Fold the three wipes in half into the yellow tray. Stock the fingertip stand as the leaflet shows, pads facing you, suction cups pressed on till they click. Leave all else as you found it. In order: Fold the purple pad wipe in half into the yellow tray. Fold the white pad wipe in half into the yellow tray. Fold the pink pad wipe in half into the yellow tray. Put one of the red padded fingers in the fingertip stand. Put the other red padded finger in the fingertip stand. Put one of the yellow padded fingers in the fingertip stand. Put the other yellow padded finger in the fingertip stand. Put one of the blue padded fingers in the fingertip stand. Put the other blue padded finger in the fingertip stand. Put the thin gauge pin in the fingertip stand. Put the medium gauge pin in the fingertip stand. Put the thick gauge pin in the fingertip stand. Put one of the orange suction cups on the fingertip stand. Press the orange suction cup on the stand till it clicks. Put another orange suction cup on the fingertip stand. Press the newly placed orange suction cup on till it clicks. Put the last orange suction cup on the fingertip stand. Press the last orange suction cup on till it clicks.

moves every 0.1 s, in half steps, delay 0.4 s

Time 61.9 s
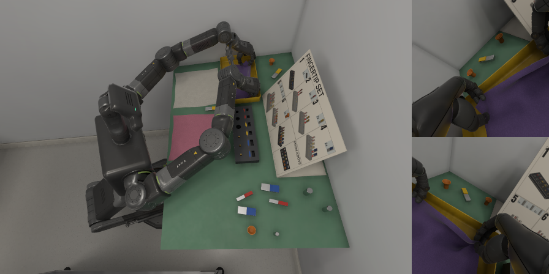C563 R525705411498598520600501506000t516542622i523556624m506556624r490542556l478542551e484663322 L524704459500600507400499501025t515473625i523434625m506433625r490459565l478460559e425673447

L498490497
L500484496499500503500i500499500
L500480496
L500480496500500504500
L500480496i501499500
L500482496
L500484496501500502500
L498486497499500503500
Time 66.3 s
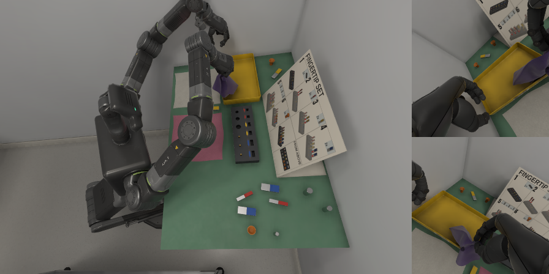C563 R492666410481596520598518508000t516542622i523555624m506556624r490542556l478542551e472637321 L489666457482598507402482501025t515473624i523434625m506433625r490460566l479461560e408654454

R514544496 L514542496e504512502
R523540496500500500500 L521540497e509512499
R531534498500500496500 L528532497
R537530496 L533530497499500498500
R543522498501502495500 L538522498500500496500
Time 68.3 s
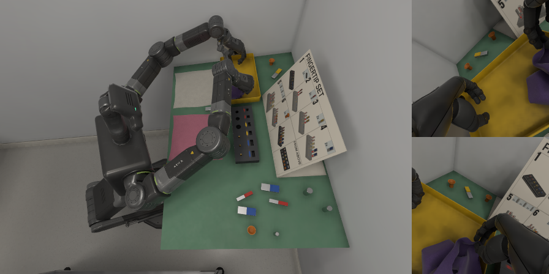C563 R517698410490597520599509506000t516542622i523556624m506556624r490542556l478542551e483655319 L511698457490599507401490502025t515473624i523434625m506433625r490460566l479461560e418669452

R505514497501502497500 L505510497
R505512497 L503510498500500496500
R501504497501500497500
hold
hold
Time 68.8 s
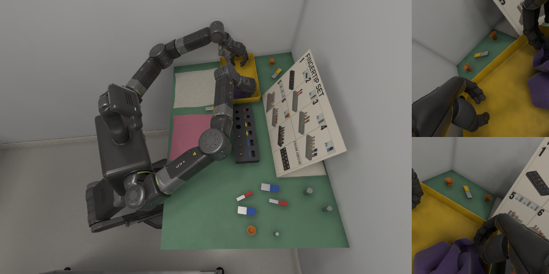C563 R520703410494598520600505506000t516542622i523556624m506556624r490542556l478542551e484659319 L514703457495600507400495502025t515473624i523434625m506433625r490460566l479461560e417672453

hold
hold
R498482497 L496484498t500506500i500494500m500494500e505488497
R495464499 L495472496501500502500t500511500i500488500m500488500e506480494
R492446498501500497500 L492456495t500515500i500484500m500484500
R489440497 L490454494t500513500i500487500m500487500
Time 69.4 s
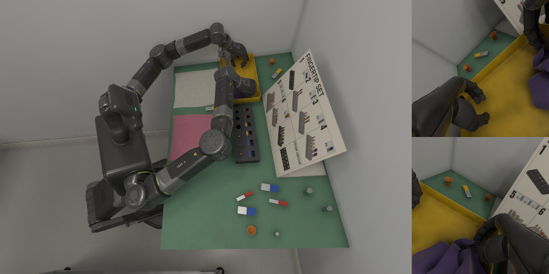C563 R521704410495598521600503505000t516542622i523555624m506556624r490542556l478542551e485661319 L515704457497600507400497502025t515473624i523434625m506433625r490460566l479461560e416673454

R488432496500500496500 L488448496
R487426494500502496500 L487446494499500503500
R485422490500502493500 L485446490
R482422485499502491500 L483452487
R480426482498502489500e481456495 L481458483502500499500
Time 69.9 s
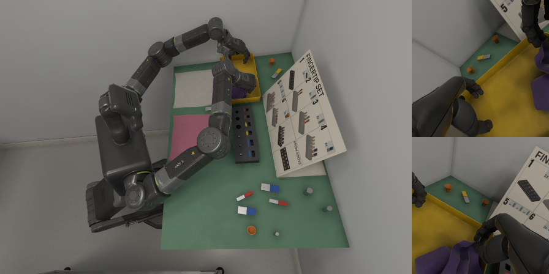C563 R519694410497598521600502505000t516542622i523555624m506556624r490542556l478542551e483657320 L513696457496600507400496501059t515490625i524416625m506416625r490460566l479461560e416669453

R479426480497504488500 L480462482
R479426477498504485500 L477464481501500497500
R477428474498504485500 L476468479
R479428473498504485500 L476470479499500498500
R477428474496504486500 L477470477499502498500
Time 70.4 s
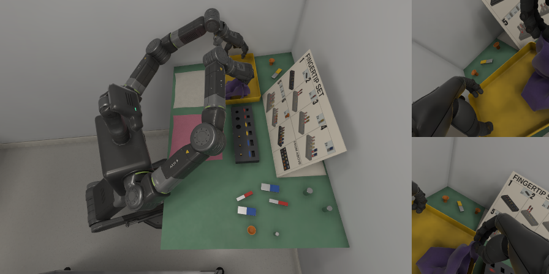C563 R516677408504598520600495504000t516542622i523555624m506556624r490542556l478542551e480648319 L510686455495600507400495501062t515492625i524415625m506414625r490460566l479461560e416664453

R477428474496504486500 L475470478
R476428472498504485500 L475470478501500497500
R477430469497504483500e476460487 L474470476
R478432467497504483500 L475472473499498498500
R478436459496502486500 L473472467496498498500
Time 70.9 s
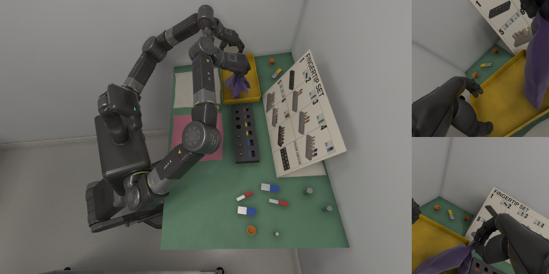C563 R512659402517597517599483500000t516542622i523555624m506556624r490542556l478542551e476638316 L505678451497600507400497502062t515492625i524415625m506414625r490460566l479461560e412662455

R479442452495500487500 L472476461495496499500e484488505
R480450442495496487500 L472480454493494497500
R481458437493494488500 L474484448492492498500
R483470429492492491500 L475488443490490499500
R486480427493492492500 L477492442488488500500
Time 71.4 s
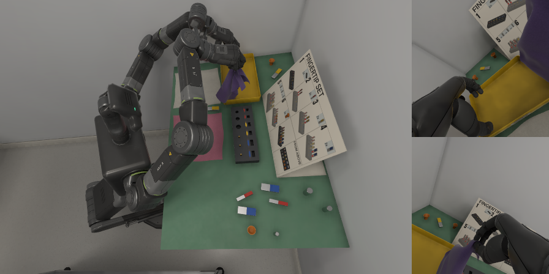C563 R507644395529594515596470499000t516542622i523556624m506556624r490542556l478542551e471628312 L499672444499600506400499501062t515492625i524415625m506414625r490460566l479461560e408660456

R489486430494492494500e508490432 L478496443488488500500
R489490434492492495500e504492437 L480498447488490500500
R489492439492492495500 L480498451490490499500
R490494443493492497500 L483498456490490499500
R494492450493494497500 L485496460493492500500
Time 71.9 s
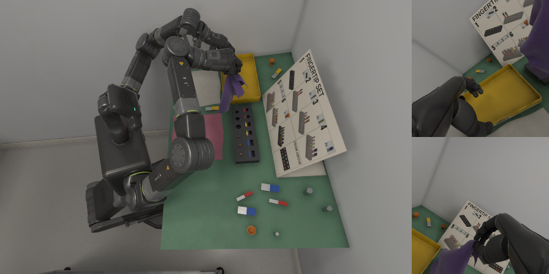C563 R504636379537592511592462506000t516542622i523556624m506556624r490542556l478542551e472623297 L493670432501600498400501493062t515492625i524415625m506414625r490460566l479461560e405659457

R492492456496494498500 L487496463493494500500
R494494462496496498500 L488498468493494500500
R494494466496496498500 L490498471
R495496473 L491498477496496500500
R496496477497498499500 L494498482497496499500
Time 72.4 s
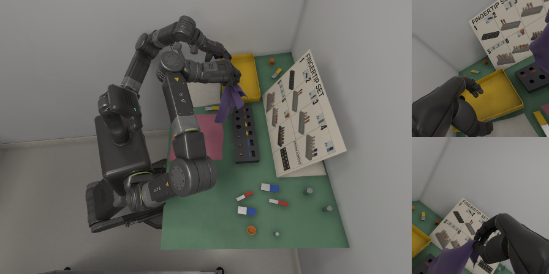C563 R502634366540591509590459513000t516542622i523556624m506556624r490542556l478542551e473622283 L489670421502600491401500485062t515492625i524415625m506414625r490460566l479461560e404659457

L496498489
R498496492500498500500
hold
hold
hold
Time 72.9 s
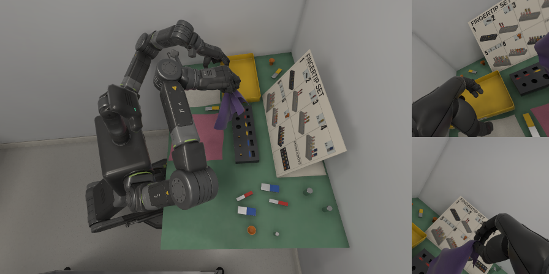C563 R501634359541591508589458517000t516542622i523556624m506556624r490542556l478542551e474623277 L487670415503599487402500481062t515492625i524415625m506414625r490460566l479461560e404659457

hold
hold
hold
hold
hold
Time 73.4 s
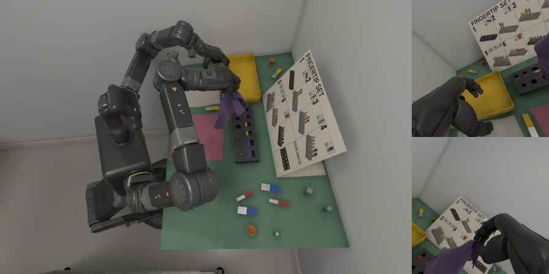C563 R501634359541591508589458518000t516542622i523556624m506556624r490542556l478542551e474623276 L487670415503599487402500481062t515492625i524415625m506414625r490460566l479461560e404658457

hold
hold
hold
hold
hold
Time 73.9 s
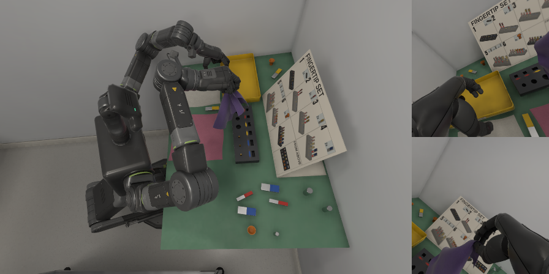C563 R501634359541591508589458518000t516542622i523556624m506556624r490542556l478542551e474623276 L487670415503599487402500481062t515492625i524415625m506414625r490460566l479461560e404658457

hold
hold
hold
hold
hold
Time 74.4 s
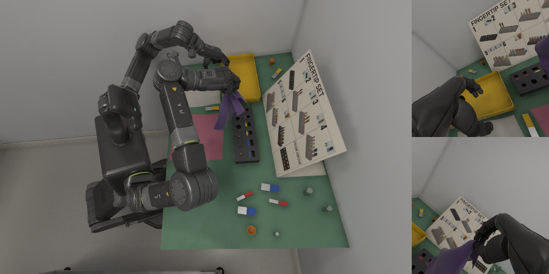C563 R501634359541591508589458518000t516542622i523556624m506556624r490542556l478542551e474623276 L487670415503599487402500481062t515492625i524415625m506414625r490460566l479461560e404658457

hold
hold
hold
hold
hold
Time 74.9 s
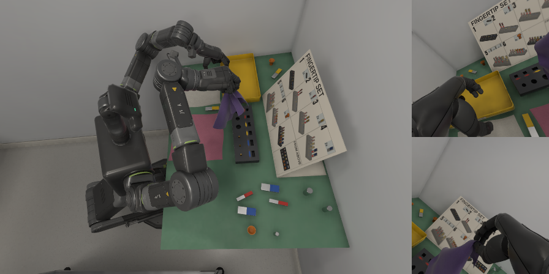C563 R501634359541591508589458518000t516542622i523556624m506556624r490542556l478542551e474623276 L487670415503599487402500481062t515492625i524415625m506414625r490460566l479461560e404658457

hold
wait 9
B495499498
B484498492
L495494496500500500500 B470496484
R488492491 B457495478
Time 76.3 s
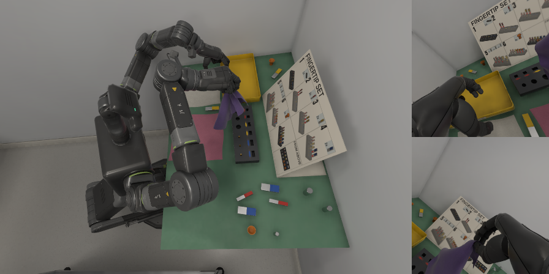C563 R501634359541591508589458518000t516542622i523556624m506556624r490542556l478542551e474623276 L487670415503599487402500481062t515492625i524415625m506414625r490460566l479461560e404658457

B446493473
B439493470
B437493468
B439493469
B444493472
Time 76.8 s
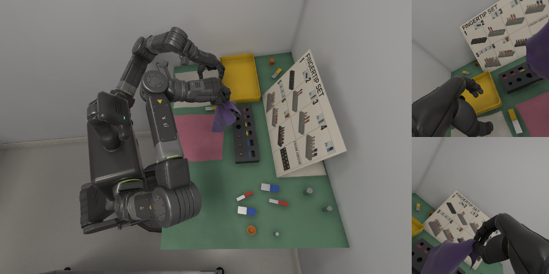C563 R490634346541591506590458513000t516542622i523556624m506556624r490542556l478542551e462623266 L479670403502599486401500486062t515492625i524415625m506414625r490460566l479461560e400658451

B453494476
B465496482
B479497489
hold
hold
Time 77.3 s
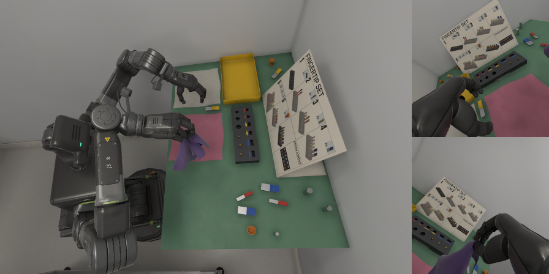C563 R464634318542591502591458503000t516542622i523556624m506556624r490542556l478542551e427623243 L459669376500599486400500496062t515492625i524415625m506414625r490460566l479461560e386658432

hold
hold
hold
R491494496
hold
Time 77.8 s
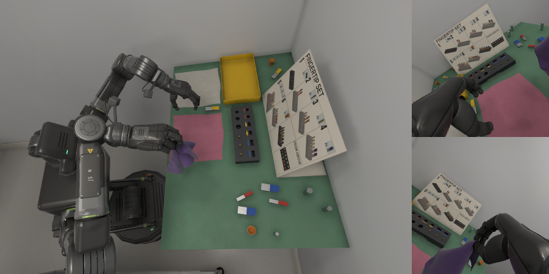C563 R458634313542591500591458501000t515542622i523556624m506556624r490542556l478542551e416623236 L455670370500599486400500499062t515492625i524415625m506414625r490460566l479461560e381659427

hold
hold
hold
hold
hold
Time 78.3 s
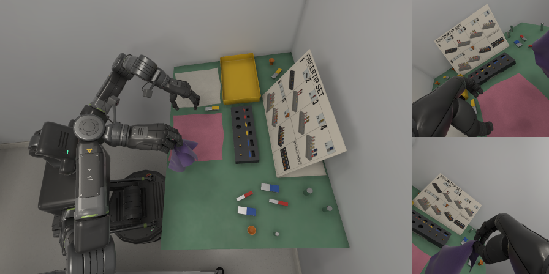C563 R457634313542591500591458501000t515542622i523556624m506556624r490542556l478542551e415623236 L454670370500599486400500499062t515492625i524415625m506414625r490460566l479461560e381658427

hold
hold
hold
hold
hold
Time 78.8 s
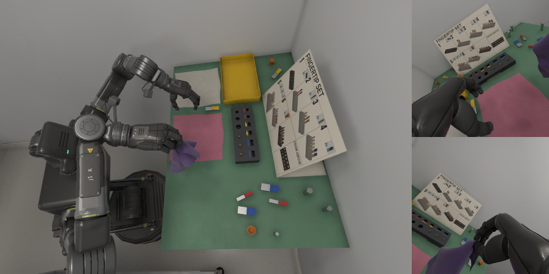C563 R457634313542591500591458501000t515542622i523556624m506556624r490542556l478542551e415623236 L454670370500599486400500499062t515492625i524415625m506414625r490460566l479461560e381658427

hold
hold
hold
hold
hold
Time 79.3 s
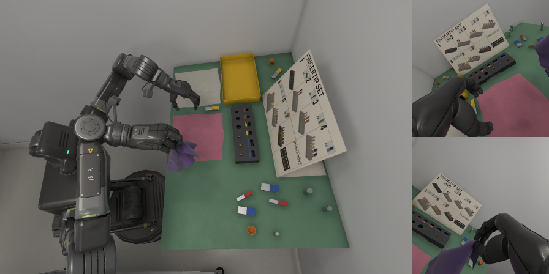C563 R457634313542591500591458501000t515542622i523556624m506556624r490542556l478542551e415623236 L454670370500599486400500499062t515492625i524415625m506414625r490460566l479461560e381658427

hold
hold
hold
hold
hold
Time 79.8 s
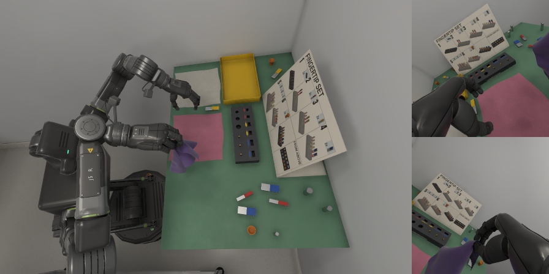C563 R457634313542591500591458501000t515542622i523556624m506556624r490542556l478542551e416623236 L454670370500599486400500499062t515492625i524415625m506414625r490460566l479461560e381658427

hold
hold
hold
hold
hold
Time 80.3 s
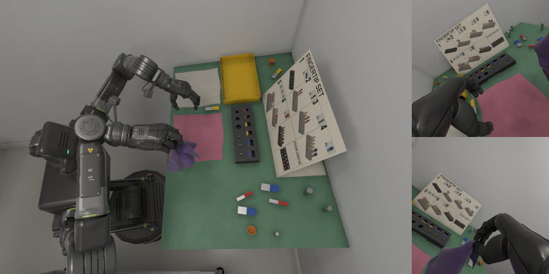C563 R457634313542591500591458501000t515542622i523556624m506556624r490542556l478542551e416623236 L454670370500599486400500499062t515492625i524415625m506414625r490460566l479461560e381658427

hold
hold
hold
hold
hold
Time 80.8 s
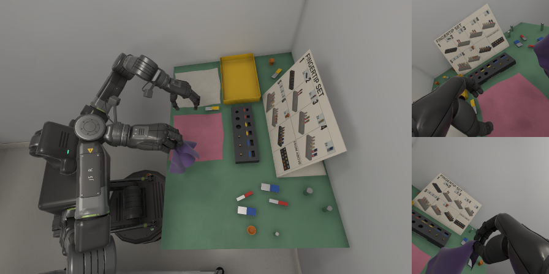C563 R457634313542591500591458501000t515542622i523556624m506556624r490542556l478542551e415623236 L454670370500599486400500499062t515492625i524415625m506414625r490460566l479461560e381658427

hold
hold
hold
hold
hold
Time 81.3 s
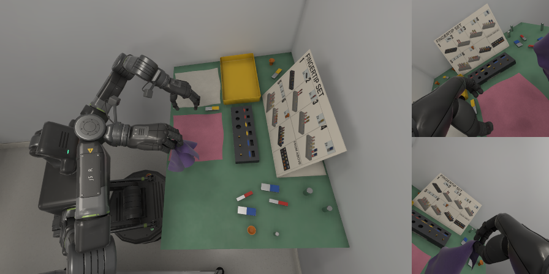C563 R457634313542591500591458501000t515542622i523556624m506556624r490542556l478542551e415623236 L454670370500599486400500499062t515492625i524415625m506414625r490460566l479461560e381658427

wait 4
Lt500502500i500498501m500503499
Lt500507501i497492501m499519492
Lt500514500i494486500m499536474
Lt500517498i494486498m500535458
Lt500513498i495489498m502520465
hold
Lm500502493
Lm500500495
